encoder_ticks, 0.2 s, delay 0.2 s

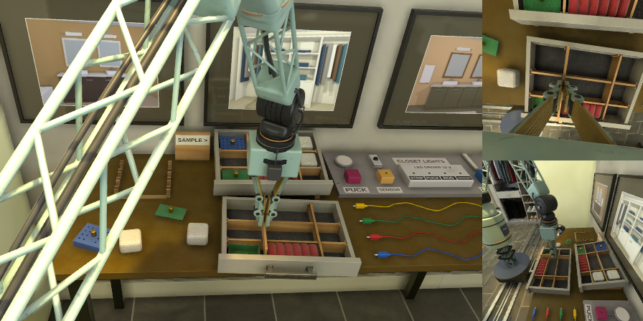R joints 32 50 98 0 32 -28, 723 -433 844, 0 0 -100, -8 -100 0, 4. Torso joints 149. Camera -110 -226 1633, 80 -13 -58, -10 -99 7
2412,2621,3159,2051,2410,1735,4,149

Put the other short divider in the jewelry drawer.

2411,2637,3161,2048,2391,1738,0,148
